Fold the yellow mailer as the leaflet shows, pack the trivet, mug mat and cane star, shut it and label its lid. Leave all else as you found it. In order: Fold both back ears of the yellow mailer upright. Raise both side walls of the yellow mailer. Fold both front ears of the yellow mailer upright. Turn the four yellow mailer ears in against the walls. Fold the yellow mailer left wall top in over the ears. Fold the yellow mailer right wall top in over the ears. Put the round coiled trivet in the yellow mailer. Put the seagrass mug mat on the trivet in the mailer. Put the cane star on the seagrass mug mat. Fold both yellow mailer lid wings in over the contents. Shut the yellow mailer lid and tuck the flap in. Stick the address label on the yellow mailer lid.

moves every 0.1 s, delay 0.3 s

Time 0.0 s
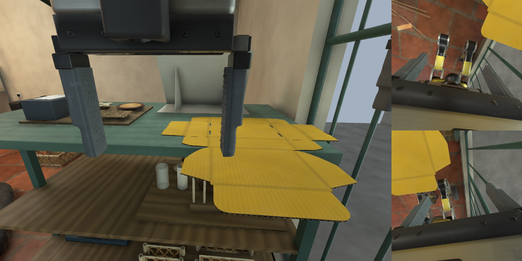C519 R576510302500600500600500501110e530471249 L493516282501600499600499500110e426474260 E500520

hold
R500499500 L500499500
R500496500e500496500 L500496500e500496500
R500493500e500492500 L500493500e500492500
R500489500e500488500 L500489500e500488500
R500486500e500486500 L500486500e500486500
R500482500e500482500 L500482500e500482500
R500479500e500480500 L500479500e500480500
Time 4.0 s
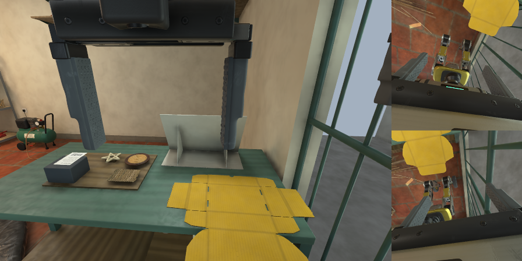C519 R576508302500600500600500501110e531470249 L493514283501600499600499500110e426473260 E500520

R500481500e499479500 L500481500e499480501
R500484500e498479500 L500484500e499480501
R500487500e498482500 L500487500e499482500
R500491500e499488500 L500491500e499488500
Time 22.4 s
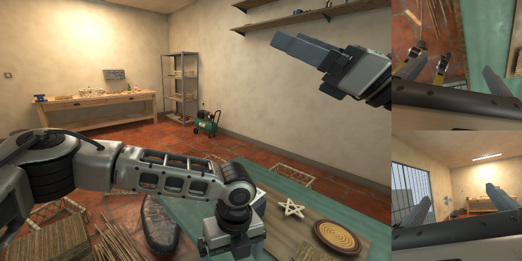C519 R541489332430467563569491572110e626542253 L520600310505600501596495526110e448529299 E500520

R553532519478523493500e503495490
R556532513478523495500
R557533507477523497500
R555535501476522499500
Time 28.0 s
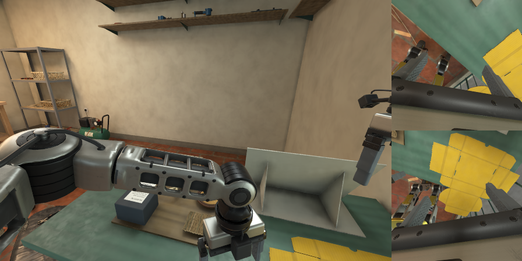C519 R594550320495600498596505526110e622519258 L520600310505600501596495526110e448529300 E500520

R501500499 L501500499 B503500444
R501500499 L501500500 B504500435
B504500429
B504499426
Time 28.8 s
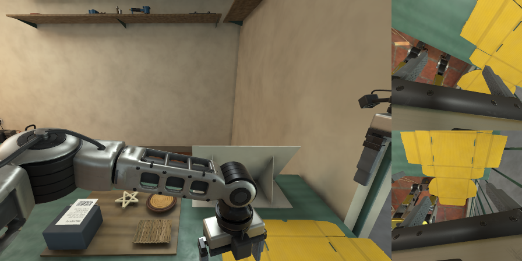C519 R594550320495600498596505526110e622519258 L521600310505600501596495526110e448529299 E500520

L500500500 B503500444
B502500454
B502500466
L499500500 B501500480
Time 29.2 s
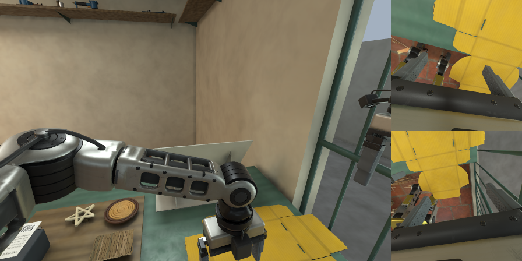C519 R594550320495600498596505526110e622519258 L521600310505600501596495526110e448529299 E500520

R499500501
R498500501
hold
hold
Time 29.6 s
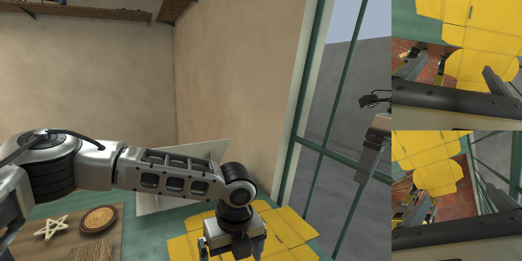C519 R594550320495600498596505526110e622519258 L520600310505600501596495526110e448529299 E500520

L500500500
hold
hold
E498504
E490524
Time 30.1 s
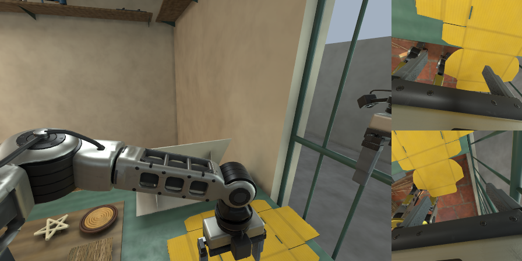C519 R594550320495600498596505526110e622519258 L520600310505600501596495526110e448529299 E500520

E477555
E465584
E460598
E463589
E475560
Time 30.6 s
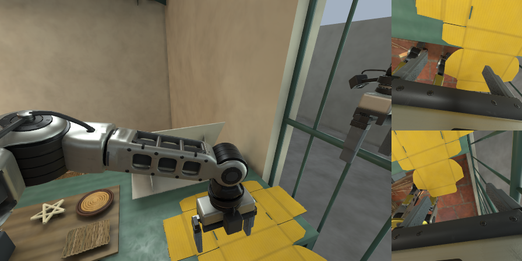C529 R586545328495600498594505533110e619514268 L514595313505600502594495533110e442524297 E496530

hold
hold
hold
hold
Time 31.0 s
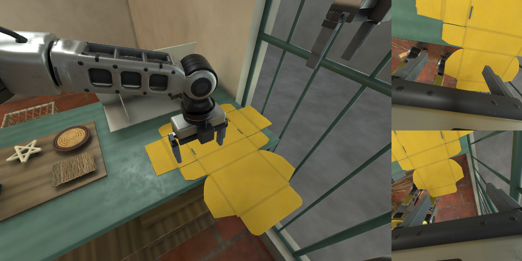C547 R573538342496600497589505545110e612507286 L503588318505600502589495545110e434517293 E488548

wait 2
R496521506500500500470 L497507502500499500470
R493542512500499500500 L493513504
R492552514 L491516506500499500500
R491551514500499500500 L491516506500498500500
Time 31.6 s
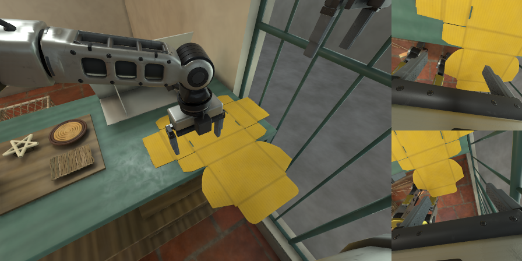C548 R572539343496600498589505545110e612508288 L502588318505600502589495545110e433517293 E488549

R491550513e494510510 L491516505
R491550514501499500500 L491516505500498500500
R491550514501498500500 L493517505
R491550514 L495517504500499500500
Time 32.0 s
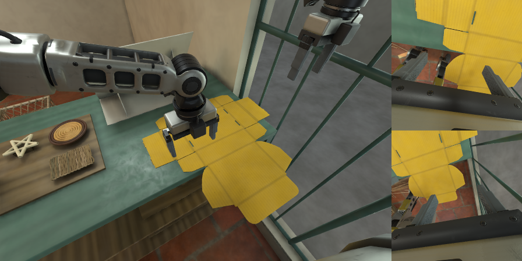C548 R568560349496600497588505546080e610513292 L499595320505600502588495547084e431521293 E488549

R492550514 L496517503
R492550513501499501500e486515515 L496518502
R492550512e484515516 L498519501
R493550511500499500500 L500519500
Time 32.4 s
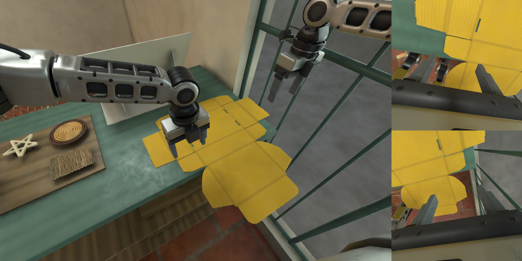C548 R564582355496600497588505548080e606520297 L496602322505600502587495549080e430526292 E488549

R495551508 L500518500
R498549504 L500517500
R499530501501500500500 L500510500
R500510500
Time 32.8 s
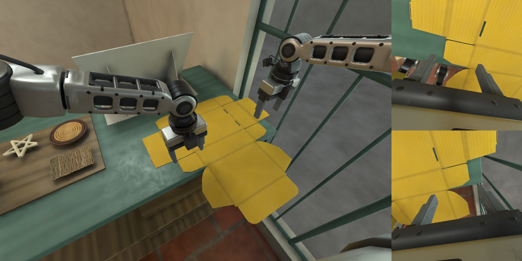C548 R561604359496600497587505549080e598528303 L495610322505600502587495549080e431531292 E488549

L500500500
hold
R500502500 L500502500
R500512500 L500512500e505503501
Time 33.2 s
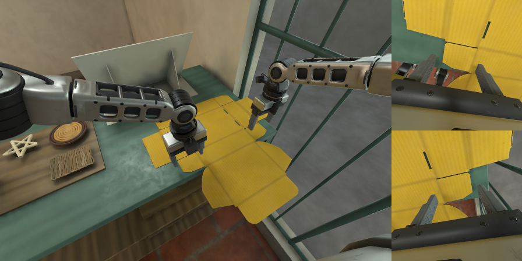C548 R561615360496600497587505549080e597532304 L495614322505600502587495549080e432532292 E488549

R499522500 L499522500
R500523500e493507503 L500523501
R500517500 L500518500
R500509500 L500509500
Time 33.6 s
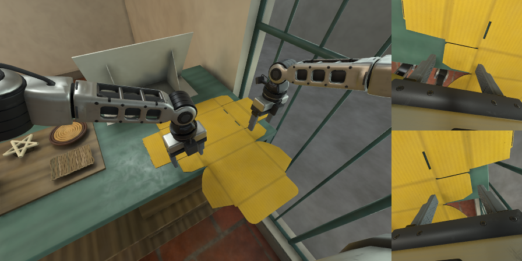C548 R561618360496600497587505549080e596534305 L495617323505600502587495549080e433534293 E488549

hold
hold
R497505498 L503504501500499500500
R493504496500500501500 L507502503
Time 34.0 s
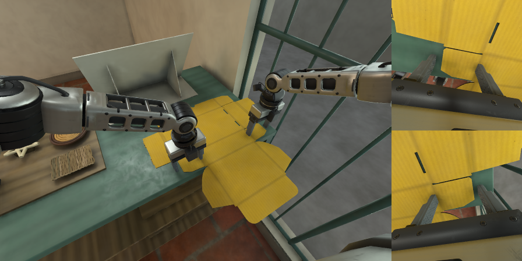C548 R561623361497600498587504549080e594535306 L495623323504600503587495549080e435537293 E488549

R490503494 L509501505500500499500
R490503494499499500500 L509501505500500499500
R494500496500499498500 L507498504500500501500
R496497498502500497500 L505494503498500503500
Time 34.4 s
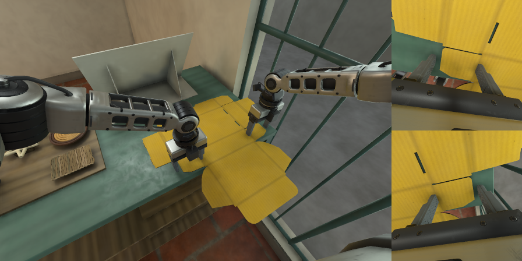C548 R559623360497600499587504549080e594535306 L496623323503600502587496549080e437537293 E488549

R495492497503500495500 L506490503497500506500
R494488497504500493500 L506486503497500507500
R491485495504500493500 L509484504497500506500
R489484494502499496500 L510483505498500504500
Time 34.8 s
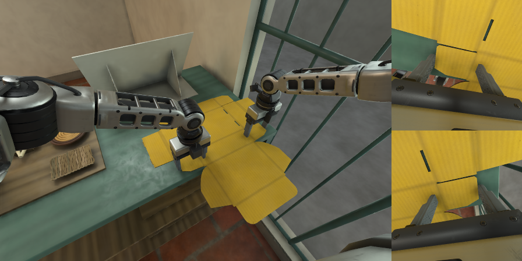C548 R558622359501600501587498549081e594533306 L497621324499600499587502549081e441537293 E488549

R487484493500499499500 L512483506499500501500
R489488494 L511486505
R503496502497500506500 L496495498504500494500
R517505510494500511500 L482504490506500489500
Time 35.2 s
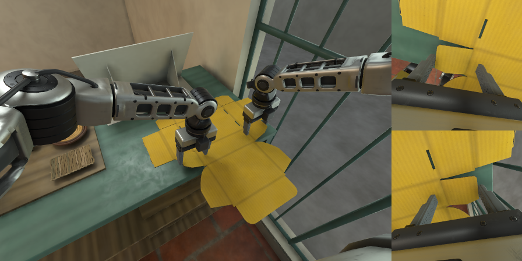C548 R556615358511599506586487549082e594529306 L499615325489599494586513549081e449534294 E488549

R519516510494500511500 L481516489506500489500e457499497
R509524505495500509500 L492524494505500491500
R497521498497500505500 L504520501502500495500
R488509494499500502500e497501501 L512509506
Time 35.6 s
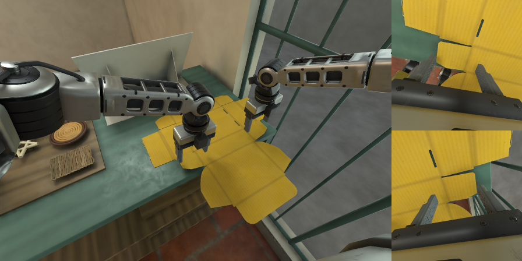C548 R559614359502600501587497549080e596531305 L496614323498600499587502549080e436533293 E488549

R487494493e500493501 L512494507
R491484495 L509485505
R489482494 L511480506501500499500
R487483493 L514481507
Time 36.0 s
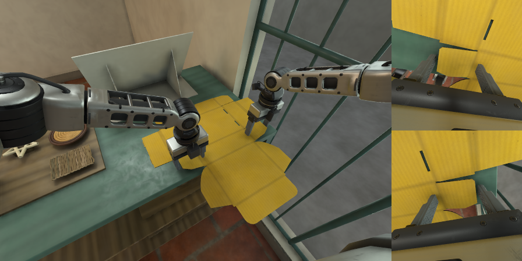C548 R558621358496600498587505549081e595533305 L498621324504600502587496549081e437536293 E488549

R485485492 L515484508
R484487491 L516486509
R484488491 L516487509
R484488491499500501490 L516488509501500499490
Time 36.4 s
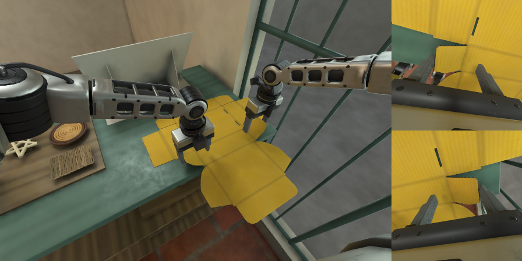C548 R554613356497600498587504549081e596529305 L502612327504600502587496549081e440532294 E488549

R486490492499500502500 L514490508501500498500
R488493493498500504478 L512493507502500497480
R492496495496500507500 L508496505504500494500
R495499497495500509480 L505499502505500491480e485497500
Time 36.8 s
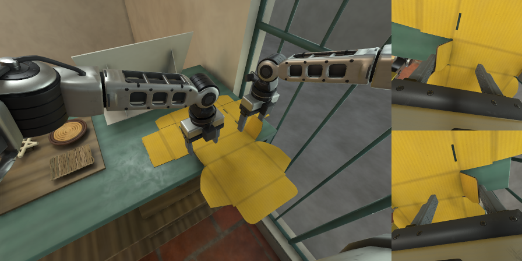C548 R547608352495600497587505549070e596527305 L508607330505600503587494549070e446531294 E488549

R498501499494500511500 L502502501506500488500
R498502499494500512500 L501503501507500488500
R499502500496500508500 L501502500504500492500
hold
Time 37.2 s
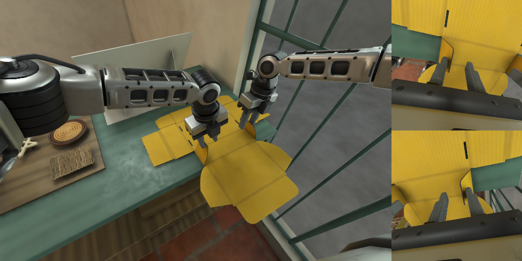C548 R544606351485598492586517548030e598529304 L511606332515598509586483549030e441531294 E488549

hold
hold
R498504499497500505485 L502504501503500495485
R496507497495500509500 L504507502505500491500
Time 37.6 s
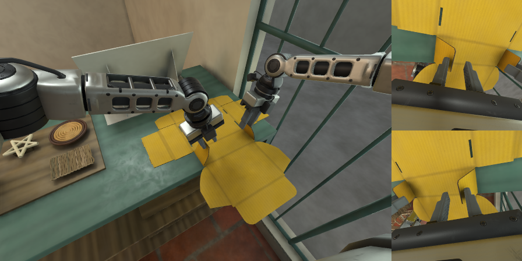C548 R544607351476596487584528547030e598531303 L512607332524596514584472547030e437532293 E488549

R493510495495500509500e497508502 L506510504505500491500
R491511495496500506500 L510511505504500494500
R490513494 L510513506502500497500
R491515495 L509514505
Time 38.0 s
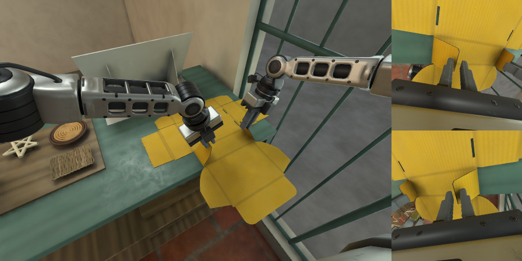C548 R543609350468593482581537546015e598533303 L513608333532593518581463546015e434535292 E488549

R494516496 L506515504
R496516498 L505516503
R497515498 L503515502
R497512499 L502512501
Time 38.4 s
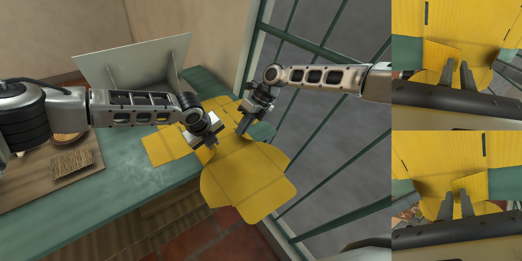C548 R539614348465591480580541545015e596536304 L517614335536591520579459545015e437540292 E488549

R499507499 L501507500
R499503499 L500502500
R501492500501499499500 L499491499498500502500e502491503
R503479502502499496500 L496477498497500504500e501480505
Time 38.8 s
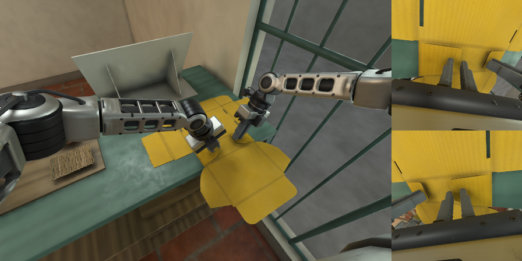C548 R538619348465591480580540545015e595538305 L518619336536591521579459545015e440543292 E488549

R510467506504500493500 L490466494496500507500
R516464509506500490535 L484466490496500511540
R518468510506500490500 L486478487503498515540
R516473509505500491500e504480499 L492490485511497517533
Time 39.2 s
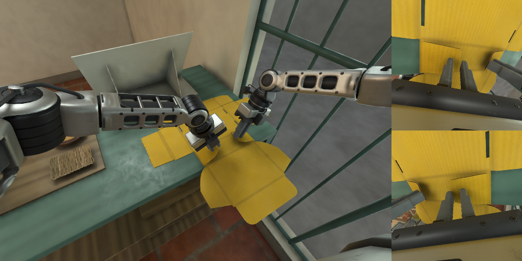C548 R539613348469593482581536546015e597533304 L517613335532593518581464546015e439536293 E488549

R515475508504500491500 L496497484515497519500
R514474509504500491500 L496497484516497519500
R512474510504500493500 L496496485516496519500
R510475510503500496500 L495496487516496519500e532500498
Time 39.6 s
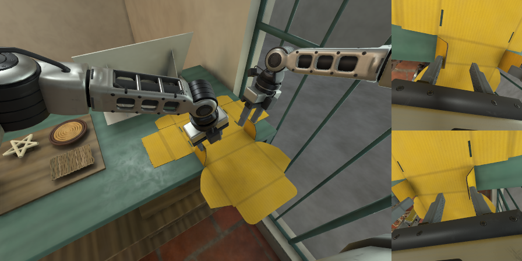C548 R546600352482598490585520549050e599525303 L512604329510596526586478546060e444525294 E488549

R508475511501500498500 L495498489516497519500e531513497
R506474512e498497501 L495501493515497518500e526522496
R504474512e495492503 L492512502511498513500e513530497
R504474512 L488522511506499507500e498533498
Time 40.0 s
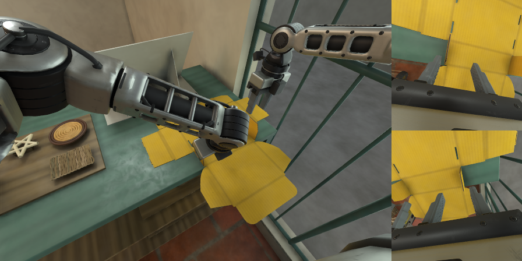C548 R551590356491599495586511549050e599520303 L510604323482586548588492547060e457525293 E488549

R504474512 L487525514e491532498
R504476511 L490520513501500501460e490524498
R503484507 L495511508501500500460e494514498
L499504503500500500460
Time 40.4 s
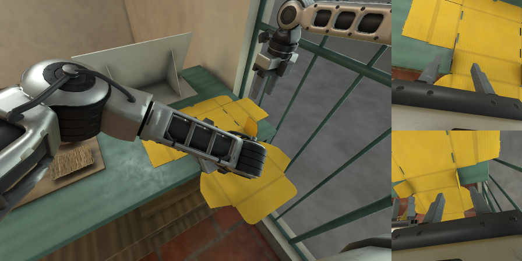C548 R553577361491599495586510549050e597516304 L506609325467575558587500549060e459537292 E488549

R500500501 L500500501500500500479
hold
hold
hold
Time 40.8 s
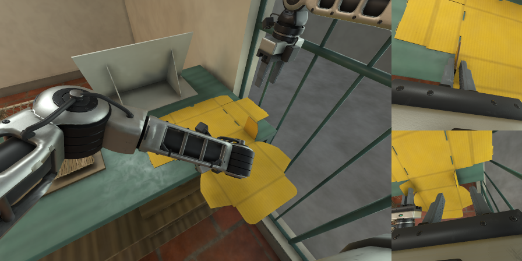C548 R554572363491599495586510549050e596515304 L504613328467574558587500549003e458541292 E488549

hold
R501500497500501500530 L497500491497500498500
R503499494500502499500 L492499482494501497500
R504499493501503499500 L485498477490503495500
R504499494501503499500 L480497478487505493500
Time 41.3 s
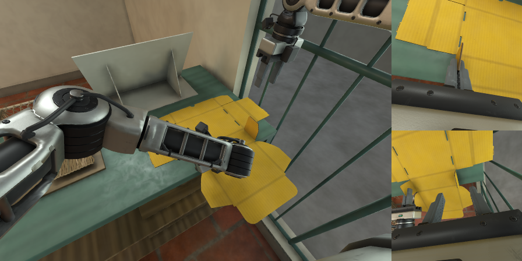C548 R554573363491599495587510549055e596515304 L504613326468575558587500549002e456541292 E488549

R504499494500503499500 L471497482483510493500e448485501
R504499494500503499500 L464497486480515493500
R504499493500502499500 L459498490478519494500
R504499493500502499500 L457498495478521495500
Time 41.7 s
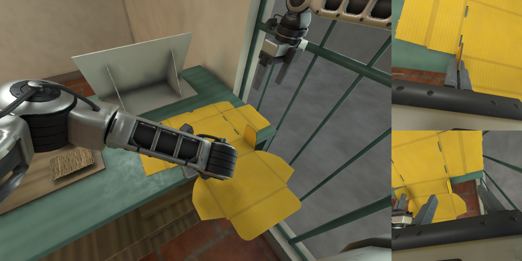C548 R556572361492600496589508545080e599514302 L495612318480586546591500540002e439537293 E488549

R504499494500503500500 L456499500479523497500
R504499494500503500500 L457500504482524499500
R504499494500502499500 L459500508487526501500
R504499494500502499500 L461501511491527502500
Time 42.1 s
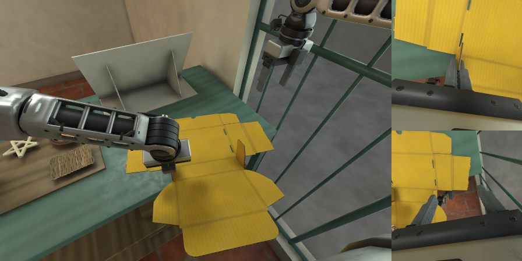C548 R557572358493600497591507542080e602514300 L477610315498597523600500510002e413530286 E488549

R504499494500503499500 L464501515495528503500e485495490
R504499494501503499500 L467501518498530502500e487495491
R504499494501503499500e506499494 L471501520499531502500e492498494
R503499494 L475501522499531502500e495501496
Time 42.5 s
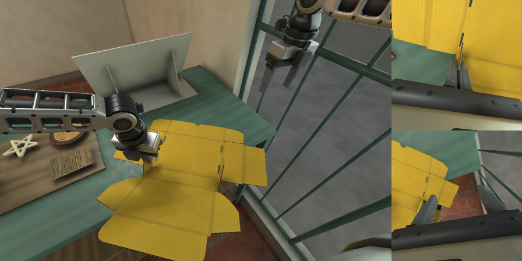C548 R559571355494600497592506538080e604514298 L461610320504599509596499470002e402528280 E488549

R502499497500501500500 L480501522500531502500e501501501
Re501499499 L484501522500531501500
L488501521500531502500
L492501520500531502500
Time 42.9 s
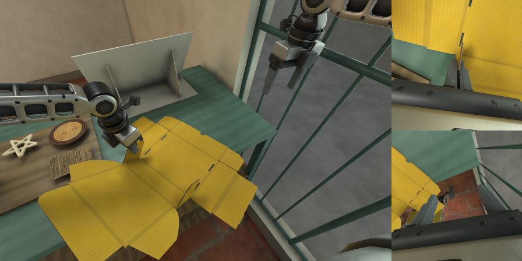C548 R560570353495600499593505536080e606514296 L450609329507600507573500431002e399526278 E488549

L496501517500531501500
L498501516500530501500
L499501514500529502500
L500501512500528502500
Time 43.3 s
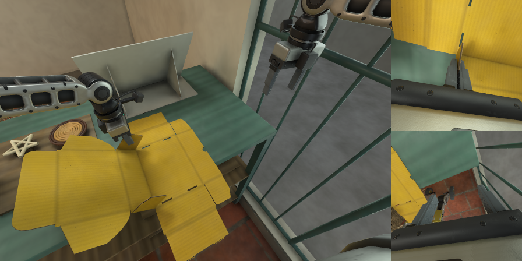C548 R561571353495600498593505536080e606514296 L446610337510599503535500406002e403530280 E488549

R500500500 L501501510501526501500
L501501508501525501500
L500501508500524501500
L500501508500522502500
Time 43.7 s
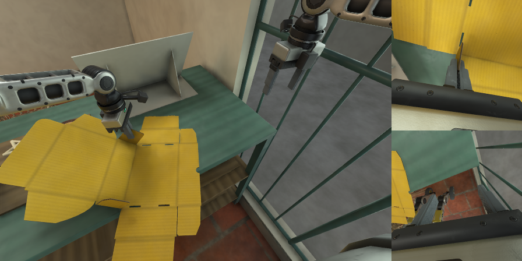C548 R560571353495600498593505536080e606514296 L446610342510600500495500400002e407532283 E488549

L500501509501520501500e512501507
L499501510501518501500e513499507
L498501511500515502500
L498500512500513502500
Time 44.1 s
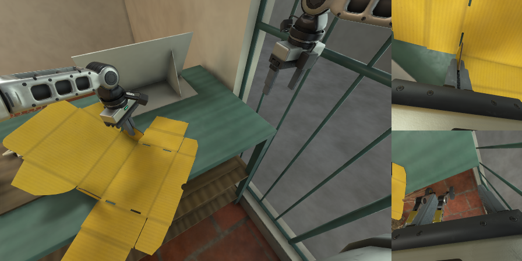C548 R560571353495600498593505536080e606514296 L447610346510599497463501407002e412534285 E488549

L495500512501508501500
L492501512502504503500
L497501506506501510500
L504501499511500517500
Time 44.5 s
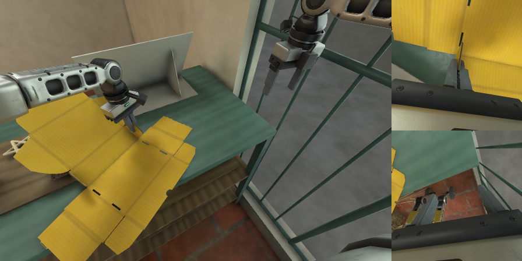C548 R560571353495600498593505536080e606514296 L446610350509599495446500416002e418535288 E488549

L508501495514500520500
L507502495513500518500
L505502497508500511500
hold
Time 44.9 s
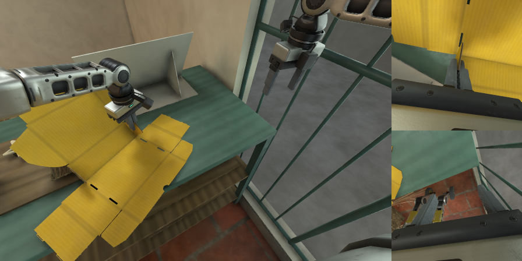C548 R560571353495600498593505536080e606514296 L447610351489599508445500416002e418531289 E488549

hold
hold
L504503497506499508500
L507504495512499516500
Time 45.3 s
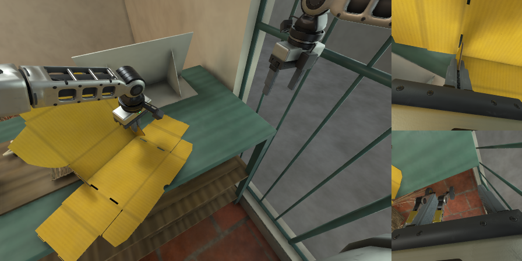C548 R561571353495600498593505536080e606514296 L448610350479597514445500417002e419529289 E488549

L509505494514500520500e525493508
L508507494513499519500
L508508495513499519500
L507508495513499517500e525520504
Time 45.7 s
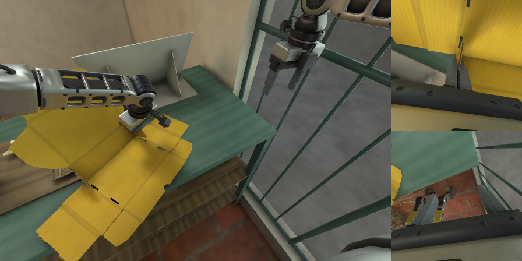C548 R560571353495600498593505536080e606514296 L450611349461588526444500417002e425527291 E488549

L505506497509499510500e511518500
L502503499502499500500e499506499
L496500502493499486500
L491496504485499475500
